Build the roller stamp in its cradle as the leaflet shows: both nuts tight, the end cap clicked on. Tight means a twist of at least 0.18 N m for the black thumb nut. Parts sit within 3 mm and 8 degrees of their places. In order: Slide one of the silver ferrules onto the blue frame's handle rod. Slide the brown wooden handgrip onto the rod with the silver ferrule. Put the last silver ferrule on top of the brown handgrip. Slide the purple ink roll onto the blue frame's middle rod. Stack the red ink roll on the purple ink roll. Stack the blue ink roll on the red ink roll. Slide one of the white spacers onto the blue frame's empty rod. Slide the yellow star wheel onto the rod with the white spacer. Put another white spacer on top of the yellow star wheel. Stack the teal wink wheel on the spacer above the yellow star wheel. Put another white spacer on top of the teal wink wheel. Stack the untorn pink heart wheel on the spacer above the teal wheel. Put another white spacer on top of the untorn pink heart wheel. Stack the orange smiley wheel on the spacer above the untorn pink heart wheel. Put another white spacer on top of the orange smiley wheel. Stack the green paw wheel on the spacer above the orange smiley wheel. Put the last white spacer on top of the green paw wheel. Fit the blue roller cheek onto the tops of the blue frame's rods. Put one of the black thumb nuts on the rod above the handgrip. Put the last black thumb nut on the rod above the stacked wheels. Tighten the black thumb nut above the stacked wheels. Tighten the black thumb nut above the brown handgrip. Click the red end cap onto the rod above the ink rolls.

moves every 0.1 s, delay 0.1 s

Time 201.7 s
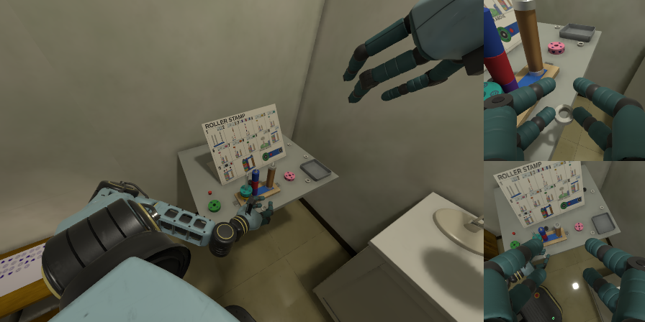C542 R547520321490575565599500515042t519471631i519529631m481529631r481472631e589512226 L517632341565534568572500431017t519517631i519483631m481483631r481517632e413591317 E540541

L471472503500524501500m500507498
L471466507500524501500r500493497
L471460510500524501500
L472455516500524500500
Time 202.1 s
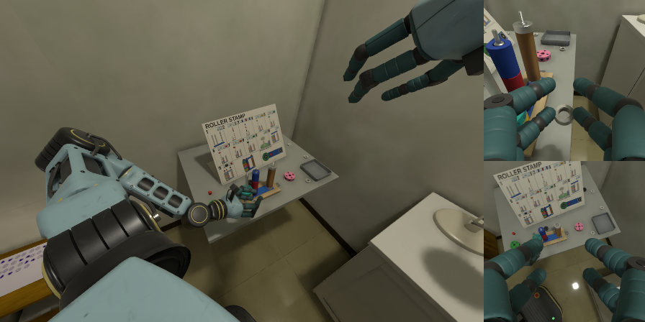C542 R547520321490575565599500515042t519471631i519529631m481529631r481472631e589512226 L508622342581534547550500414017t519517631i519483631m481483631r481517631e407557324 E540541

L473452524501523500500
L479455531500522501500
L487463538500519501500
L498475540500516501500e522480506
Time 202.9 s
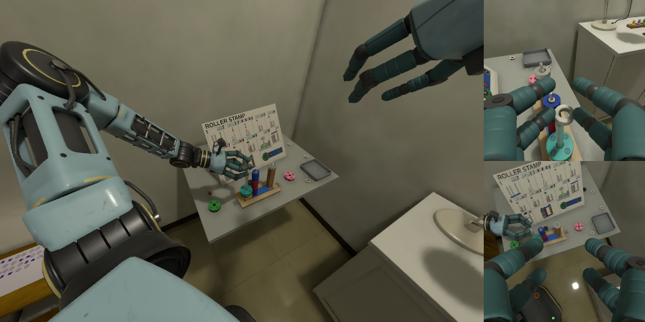C542 R547520321490576565599500515042t519471631i519529631m481529631r481472631e589512226 L502602362593535511512499401017t519517631i519483631m481483631r481517631e417521321 E540541

hold
hold
hold
hold
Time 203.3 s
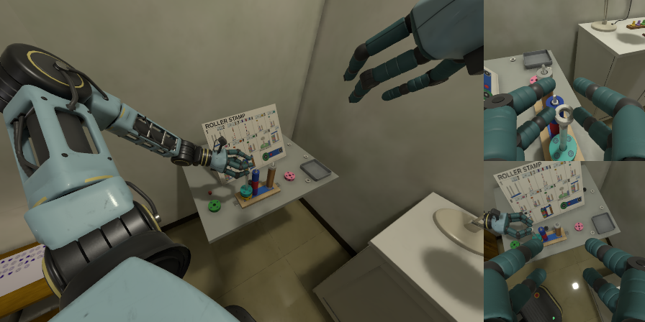C542 R547520321490575565599500515042t519471631i519529631m481529631r481472631e589512226 L502601363593534511512500401017t519517631i519483631m481483631r481517631e418522322 E540541

hold
L501500498
Lr500491497
hold
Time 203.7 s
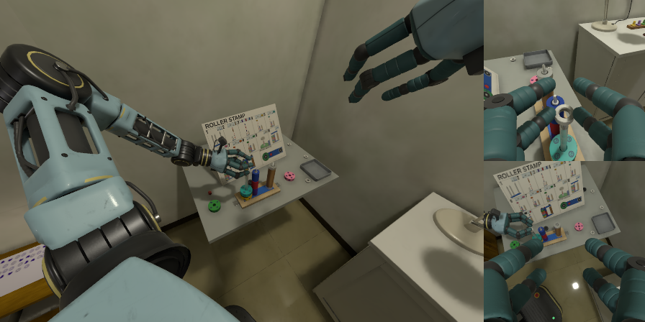C542 R547520321490576565599500515042t519471631i519529631m481529631r481472631e589512226 L502601363593534511512500401017t519517631i519483631m481483631r481517631e418522322 E540541

hold
L500506499m500508497
L499513499
L499520499
L499522499501500501500m500508497
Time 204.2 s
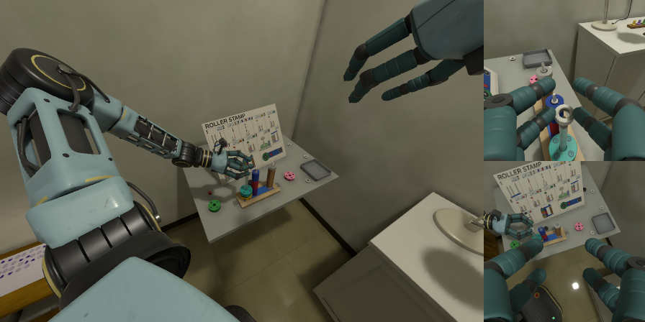C542 R547520321490575565599500515042t519471631i519529631m481529631r481472631e589512226 L502603363593534511512499401017t519517631i519483631m481483631r481517631e417524323 E540541

L499524498
L500526498r500490497
L500535498500500500500
L500543499
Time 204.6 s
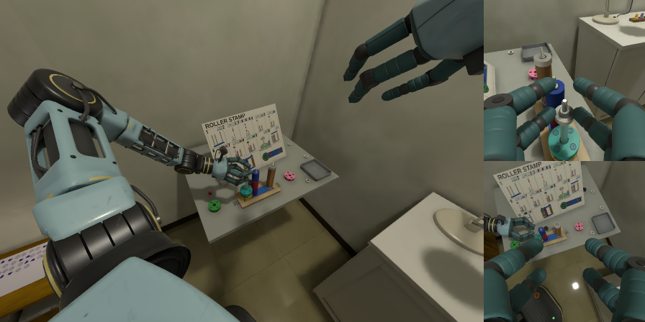C542 R547520321490576565599500515042t519471631i519529631m481529631r481472631e589512226 L502612363593534511512500401017t519517631i519483631m481483631r481517631e415532326 E540541

L500544499
L499538499t500506500i500494500m500503498r500497497
L499524499t500508500i500493500m500500498r500499497
Lm500499498r500501497
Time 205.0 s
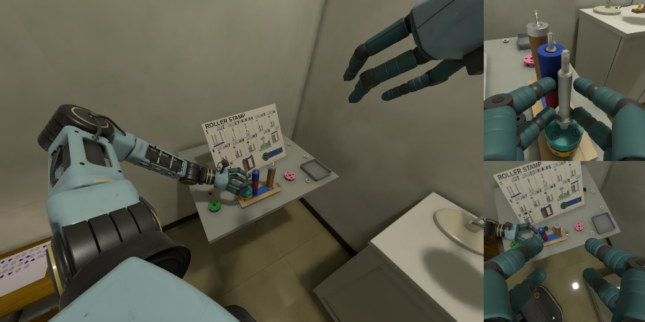C542 R547520321490576565599500515042t519471631i519529631m481529631r481472631e589512226 L503626363593534511512500401019t519518631i519482631m481483631r481517631e412549328 E540541

Lt500503500m500498499r500501499
Lm500497500r500502500
Li500499500m500496501r500503501
Lm500496501r500505501
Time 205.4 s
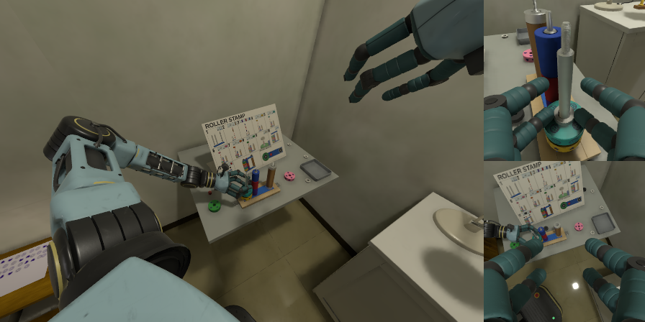C542 R547520321490575565599500515042t519471631i519529631m481529631r481472631e589512226 L502629363593534511512500401031t519524631i519477631m481480630r481519629e410552328 E540541

Lr500504502
Lm500498501r500503501
Lr500502501
hold
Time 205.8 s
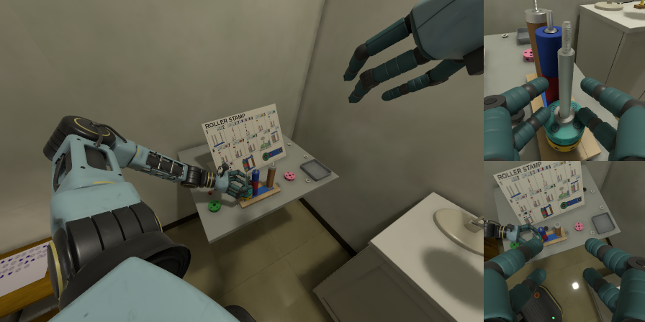C542 R547520321490576565599500515042t519471631i519529631m481529631r481472631e589512226 L502630363593534511512500401032t519524631i519476631m481476631r481523631e410552328 E540541

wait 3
L499498498
hold
hold
L500499498
hold
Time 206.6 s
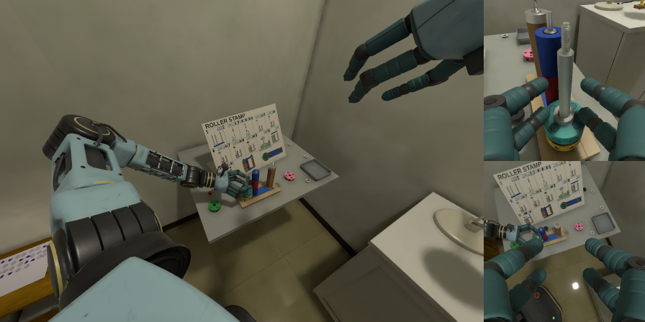C542 R547520321490576565599500515042t519471631i519529631m481529631r481472631e589512226 L502629363593534511512500401032t519524631i519476631m481476631r481524631e411552328 E540541

hold
L491493496
L480486495t500506500i500494500m500494500r500506500
L470470493t500516500i500484500m500484500r500516500
L466456493500498501500
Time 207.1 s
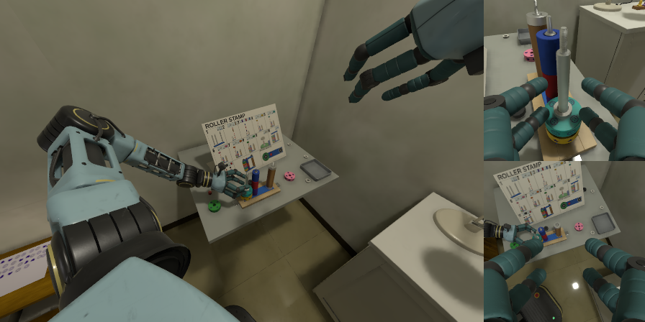C542 R547520321490576565599500515042t519471631i519529631m481529631r481472631e589512226 L498627362593534511512500401037t519527631i519474631m481474631r481526631e412547328 E540541

L470443493500497501500
L476436493500495501500e521428473
L483433494500495501500e520433464
L489432495500494501500e511443454
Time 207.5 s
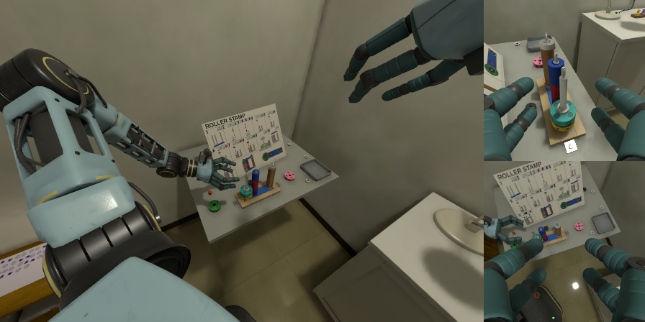C542 R547520321490576565599500515042t519471631i519529631m481529631r481472631e589512226 L488608360592536515516500401063t519540631i519461631m481461631r481539631e418523323 E540541

L496431498500492501500e498456444
L502433502500490501500e489468440
L513439507500487500500e482484446
L525447513500485500500e475501460
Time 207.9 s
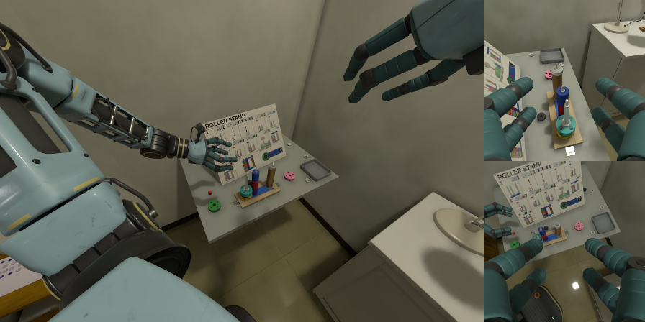C542 R547520321490576565599500515042t519471631i519529631m481529631r481472631e589512226 L487585361589538525526500404063t519540631i519460631m481460631r481539631e419506305 E540541

L539459519500483499500e466522484
L547468523501481499500e455549511
L549479521500483499500e446590536
L548486516500486499500e459610554
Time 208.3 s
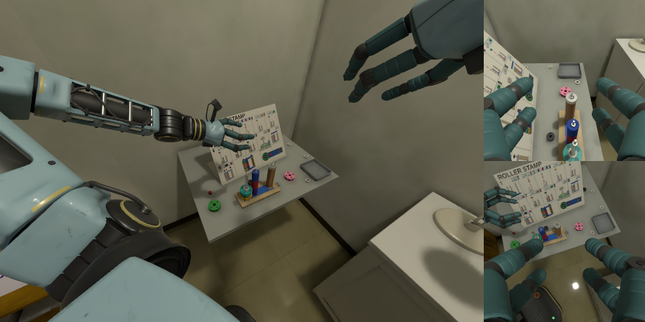C542 R547520321490575565599500515042t519471631i519529631m481529631r481472631e589512227 L500572369582538543546501411064t519540631i519460631m481460631r481540631e409510297 E540541

L549492512500488500500
L556495516502487499500
L562500519502485499500
L565508519501484499500
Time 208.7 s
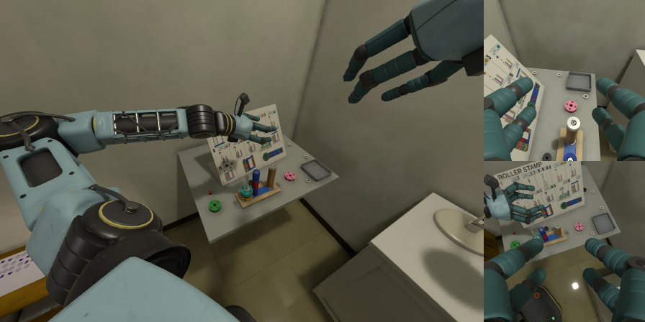C542 R548520321490575565599500515042t519471631i519529631m481529631r481472631e590512226 L517570374575538554558500419064t519540631i519460631m481460631r481540631e402545317 E540541

L564515518500482500500
L563521517499482501500
L562525516499481502500e592551525
L561529515498481502500e591536514
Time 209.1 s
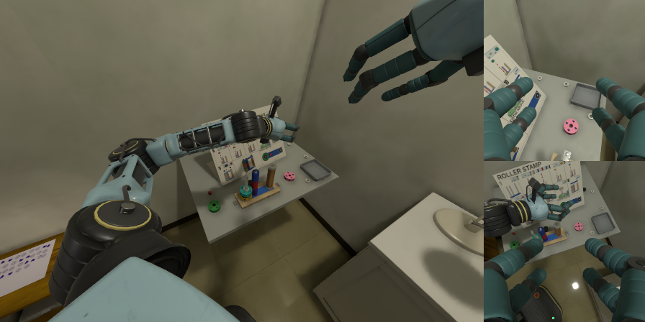C542 R547520321490576565599500515042t519471631i519529631m481529631r481472631e589512226 L538575382563539567573500432064t519540631i519460631m481460631r481540631e427573336 E540541

L558534513498480502500e585527504
L550543512499481502500e574523496
L540552511499484501500e559521490
L526560510500488501500e540524485
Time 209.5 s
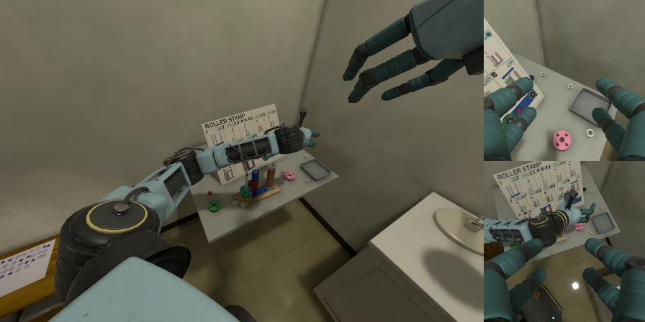C542 R547520320490576565599500515042t519471631i519529631m481529631r481472631e588512226 L556587388545543579587500451064t519540631i519460631m481460631r481540631e455583339 E540541

L515564509500491500500e527532479
L505568508501494500500e516540473
L499569506e510544468
L494570505502499500500e505543465
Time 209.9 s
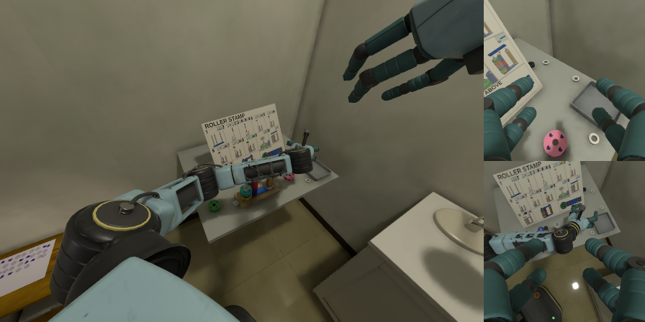C542 R547520320490576565599500515042t519471631i519529631m481529631r481472631e588512226 L561608392536543583592500461064t519540631i519460631m481460631r481540631e467592333 E540541

L490567504e503539464
L490559503502500500500e503533467
L491546501e503525472
L494528499e503515482
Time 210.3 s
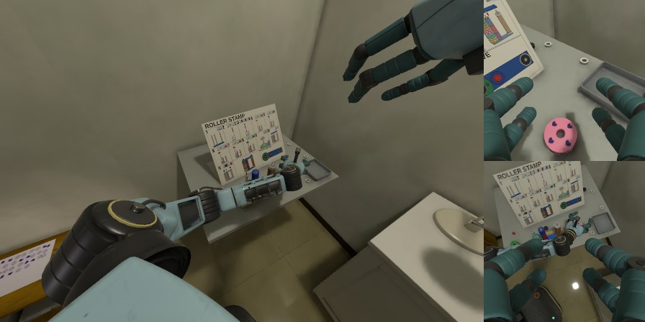C542 R547520320490576565599500515042t519471631i519529631m481529631r481472631e588512226 L559629395535541584592500461064t519540631i519460631m481460631r481540631e468606322 E540541

L497514498
hold
hold
hold
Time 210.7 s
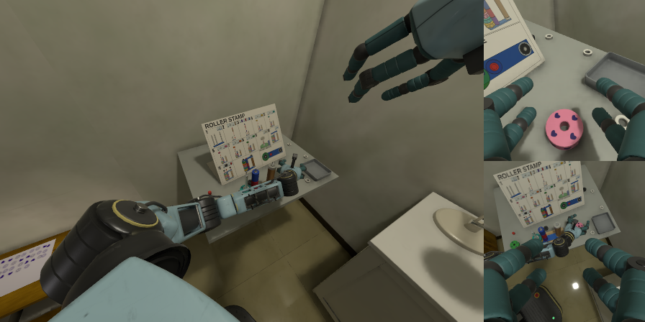C542 R547520320490575565599500515042t519471631i519529631m481529631r481472631e588512226 L558635395535541584592500461064t519540631i519460631m481460631r481540631e468610317 E540541

hold
L500511499e504503494
L500522499e508507487
L500529499e511509483
L499527498e511508483
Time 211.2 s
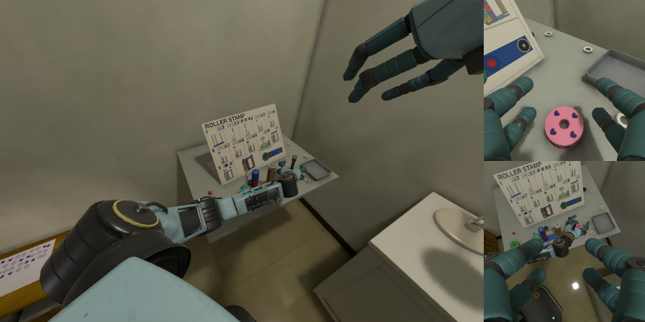C542 R547520320490575565599500515042t519471631i519529631m481529631r481472631e588512226 L558638395535541584592500461064t519540631i519460631m481460631r481540631e469611316 E540541

L499518498e508505489
hold
hold
Lt500495500i500505500m500505500r500495500
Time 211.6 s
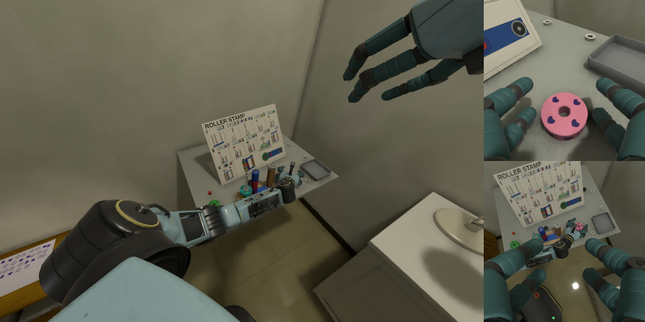C542 R547520320490575565599500515042t519471631i519529631m481529631r481472631e588512226 L558645395536541584592500461064t519540631i519460631m481460631r481540631e472613311 E540541

hold
Lt500495500i500505500m500505500r500495500
Lt500495500i500505500m500505500r500495500
Lt500495500i500505500m500505500r500495500
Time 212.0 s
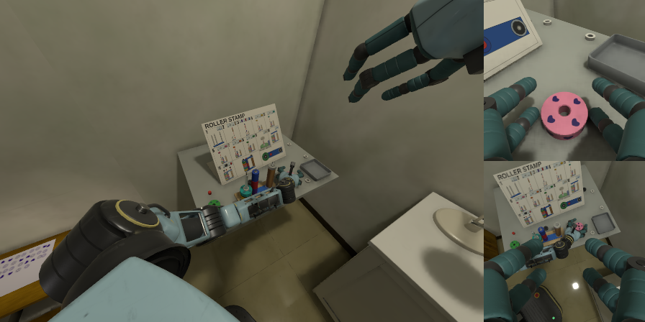C542 R547520320490575565599500515042t519471631i519529631m481529631r481472631e588512226 L558645395535541584592500461055t519535631i519464631m481464631r481536631e472613311 E540541

Lt500499500i500501500m500501500r500499500
Lt500492499i500512498m500513498r500487498
Lt500484496i500525493m500525493r500475493
Lt500479494i500531490m500532490r500468490
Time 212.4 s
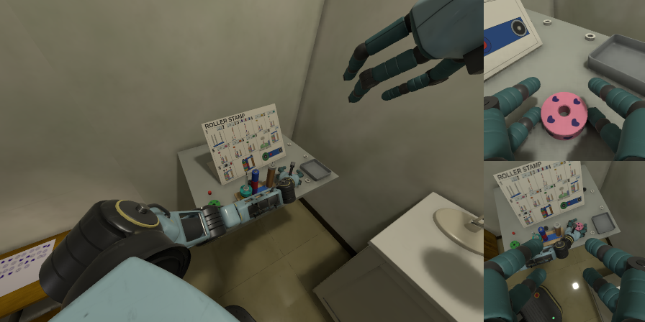C542 R547520320490575565599500515042t519471631i519529631m481529631r481472631e588512226 L558645395535541584592500461046t519531631i519469631m481468631r481532631e472613311 E540541

Lt500505501i500494501m500501500r500499500
Lt500512503
hold
Lr500499500
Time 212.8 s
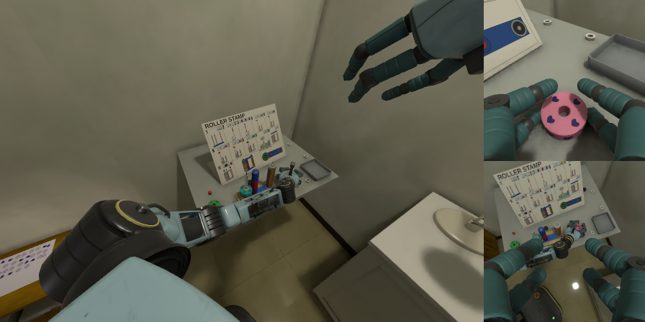C542 R547520320490575565599500515042t519471631i519529631m481529631r481472631e588512226 L558645395535541584592500461028t519525630i519480629m481469631r481531631e472613311 E540541

Li500496501r500498500
L500498499
L500491499r500497500
L500484499m500503500
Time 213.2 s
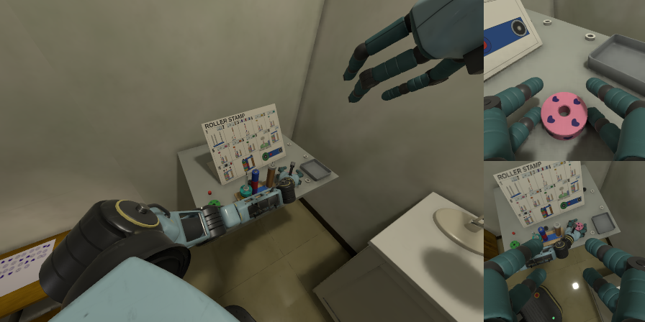C542 R547520320490575565599500515042t519471631i519529631m481529631r481472631e588512226 L558645395535541584592500461043t519530631i519470631m481469631r481532631e472613311 E540541

L499479499
L499479499r500496500
L499485499m500504500
hold
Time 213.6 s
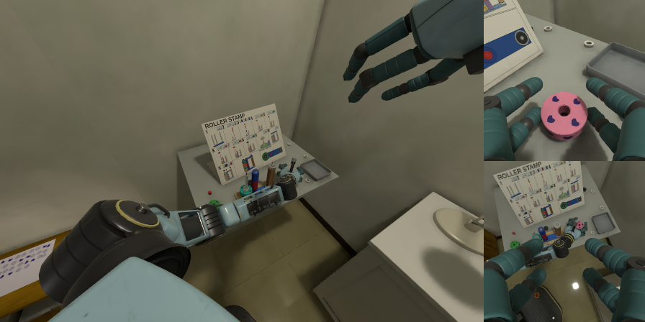C542 R547520320490575565599500515042t519471631i519529631m481529631r481472631e588512226 L558639395535541584592500461043t519530631i519470631m481469631r481531631e471613312 E540541

Lm500504499r500496499
Lm500505499
Lr500495499
L500497498
L502486495
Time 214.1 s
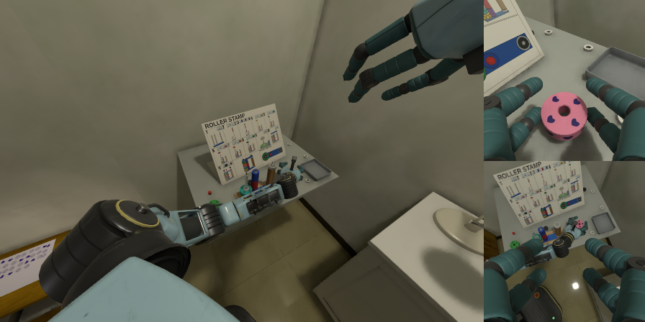C542 R547520320490575565599500515042t519471631i519529631m481529631r481472631e588512226 L558638395535541584592500461043t519530631i519470631m481469631r481531631e471613312 E540541

L504471491m500505499
L505455486e500497504
L505444482500501500500r500494499e500496506
L503437480500503500500m500506499e499495508
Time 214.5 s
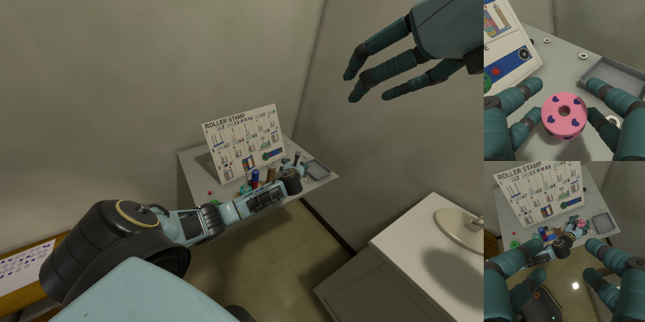C542 R547520320490575565599500515042t519471631i519529631m481529631r481472631e588512226 L559628391536541584592500461043t519530631i519470631m481469631r481531631e471613312 E540541

L500435481500506500500e497494509
L491437483500511500500r500494499e486493513
L481440486500515500500e474492517
L469448489501519500500e458492519
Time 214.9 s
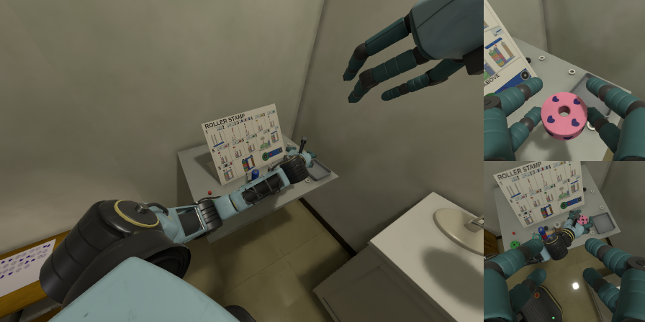C542 R547520320490575565599500515042t519471631i519529631m481529631r481472631e588512226 L558606385543541581588500453043t519530631i519470631m481469631r481531631e469611315 E540541

L461458490501522500500r500493499
L453471488500524500500m500507499
L448480484500524500500
L443491481500524500500
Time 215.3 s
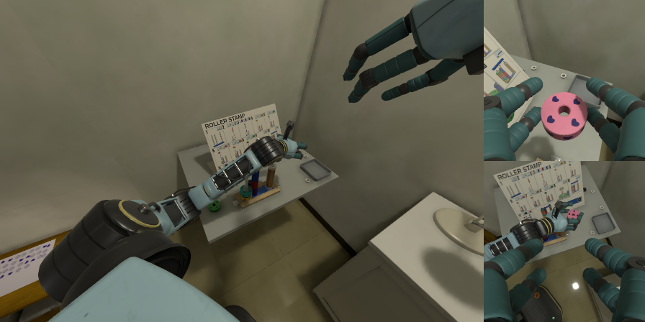C542 R547520320490575565599500515042t519471631i519529631m481529631r481472631e589512226 L545593381562541567574500432043t519530631i519470631m481469631r481531631e452608321 E540541

L440499478500523500500
L439507476500522500500
L440512474500520500500r500492498
L442515473500517500500m500508498
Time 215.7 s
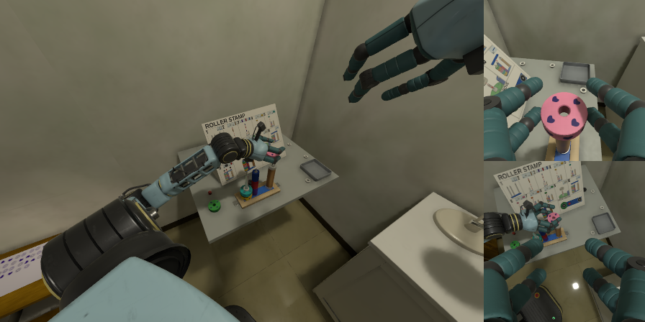C542 R547520321490575565599500515042t519471631i519529631m481529631r481472631e589512226 L525593374577541549553500415044t519530631i519470631m481469631r481531631e423601317 E540541

L445517473500514500500
L452515476500510500500
L462513480500506500500
L476508487m500508499r500492499
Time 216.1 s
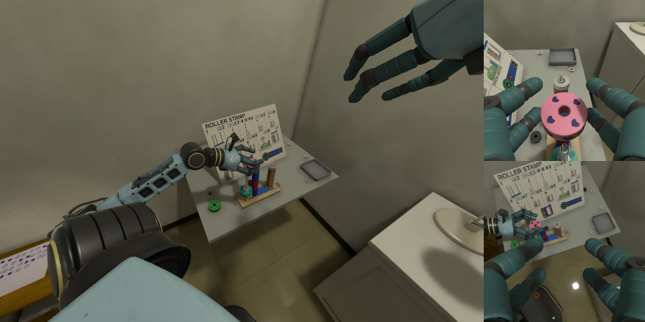C542 R547520321490575565599500515042t519471631i519529631m481529631r481472631e589512226 L507599365584540536539500408044t519530631i519470631m481469631r481531631e404596300 E540541

L489504493500502501500
hold
L499500499m500509499
hold
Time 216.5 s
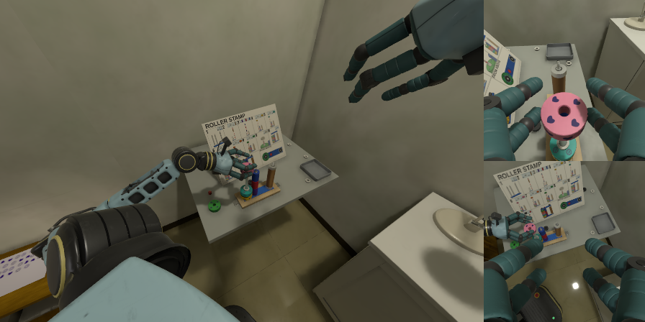C542 R548520321490576565599500515042t519471631i519529631m481529631r481472631e589512226 L503600363585541534537500407044t519530631i519470631m481469631r481531631e402596293 E540541

Lr500491499
hold
L500504499
L500511499500499500500
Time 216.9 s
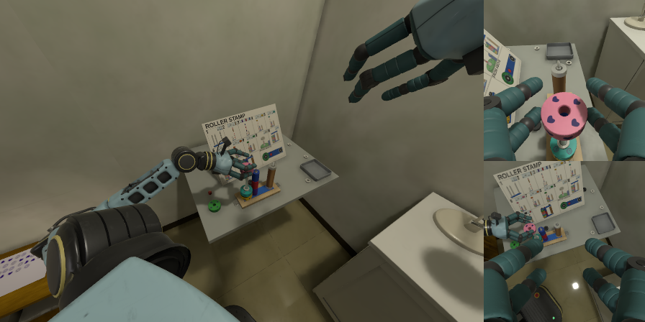C542 R547520321490576565599500515042t519471631i519529631m481529631r481472631e589512226 L503600363585541534537500407044t519530631i519470631m481469631r481531631e402596293 E540541

L500518499
L500521498m500509499
L500522498
L500523498m500510499
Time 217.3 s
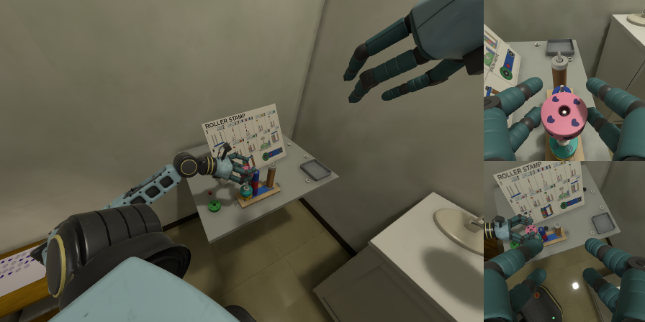C542 R547520321490576565599500515042t519471631i519529631m481529631r481472631e589512226 L503607363585541534538500407044t519530631i519470631m481469631r481531631e402597291 E540541

L500528499
L500534499m500510498r500490499
L500539499
L500538498t500501500i500499500m500509498r500491498
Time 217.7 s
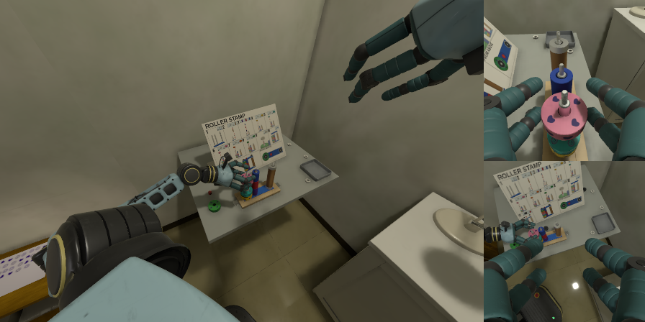C542 R547520321490576565599500515042t519471631i519529631m481529631r481472631e589512226 L503617363585541534538500407044t519530631i519470631m481470631r481531631e403599289 E540541

L500529498t500508500i500492500m500501499r500499499
Lm500499499r500500499
Lm500498499r500501499
Lm500498499r500502499
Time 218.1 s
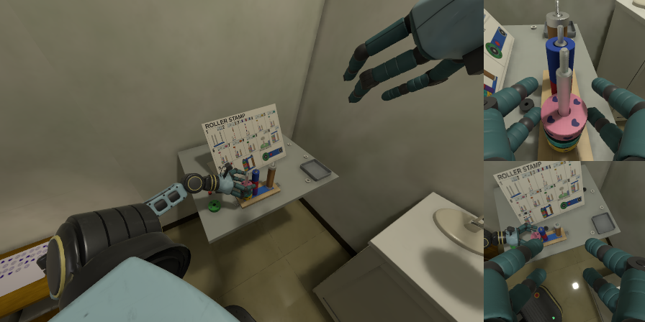C542 R547520321490576565599500515042t519471631i519529631m481529631r481472631e589512226 L503626363585541534538500407056t519536631i519464631m481468631r481532631e405602287 E540541

Lm500497500r500503500
Lm500496500r500505500
Lm500496501
hold
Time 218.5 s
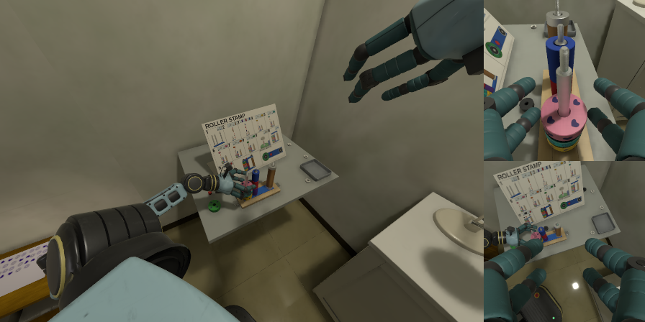C542 R547520321490576565599500515042t519471631i519529631m481529631r481472631e589512226 L503626363585541534538500407059t519538631i519463631m481465631r481535631e405602287 E540541

Lm500498500
hold
Lm500499500r500501501
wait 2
L491494495
L482486492t500494500i500506500m500506500r500494500
L479469490t500488500i500511500m500512500r500488500e486486486
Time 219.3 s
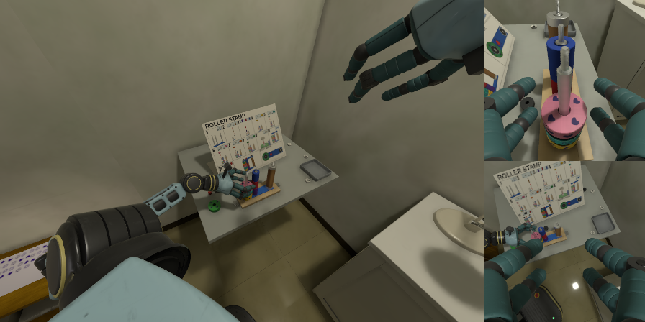C542 R547520321490576565599500515042t519471631i519529631m481529631r481472631e589512226 L501626362584541534538500407059t519538631i519463631m481462631r481538631e404602286 E540541

L485455492501500499500t500498500i500502500m500502500r500498500e487485493
L504448500501499498500t500492499i500514498m500514498r500486498
L524449508501498498500t500496500i500505500m500505500r500495500
L541454515501497498500t500489498i500516497m500516497r500483496
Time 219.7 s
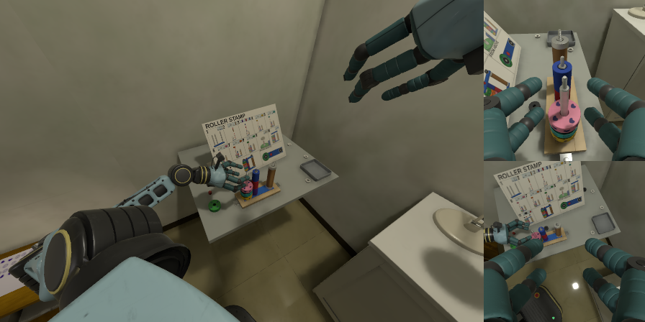C542 R548520321490575565599500515042t519471631i519529631m481529631r481472631e589512227 L498611361585540535539500408041t519529631i519472631m481472631r481528631e401597284 E540541

L549460518501496497500t500499500i500500501m500500501r500500501
L556467518502496497500r500502501
L560473517502495496500t500503501r500506501
L563481516502495496500e548513549
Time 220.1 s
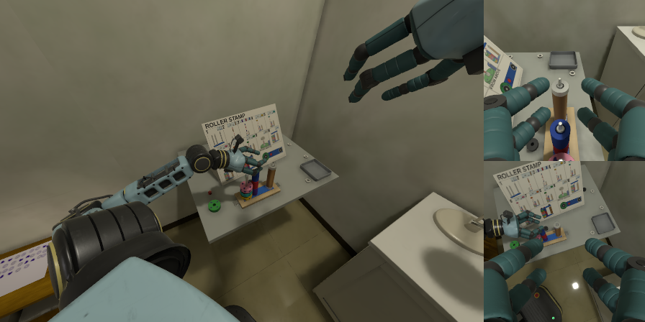C542 R547520321490576565599500515042t519471631i519529631m481529631r481472631e589512226 L515598368584538539542500409033t519525630i519476631m481476631r481524631e405595302 E540541

L566489514502495497500
L568497514502495497500
L569503514502495498500
L568511515502495498500
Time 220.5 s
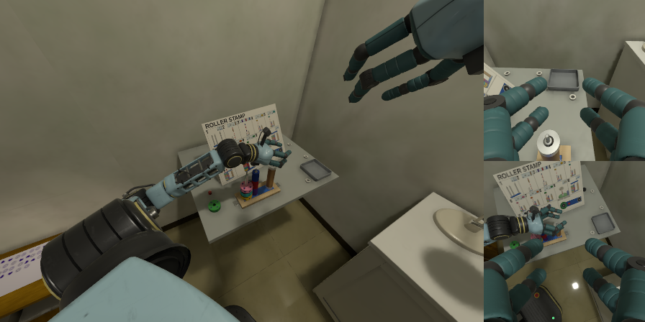C542 R547520321490576565599500515042t519471631i519529631m481529631r481472631e589512226 L537595374583534545548499412035t519526631i519475631m481474631r481526631e424601317 E540541

L566519515501495499500
L561529515501494499500
L556538515501494500500
L550547514500494500500
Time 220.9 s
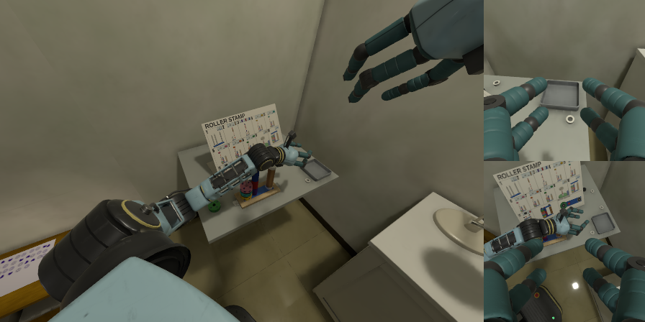C542 R547520321490576565599500515042t519471631i519529631m481529631r481472631e588512226 L559603380580532551554499416035t519526631i519474631m481474631r481526631e448609320 E540541

L544553513500495501500
L537558512500496501500
L530560511500497501500e538498491
L522555508500497501500e532496494
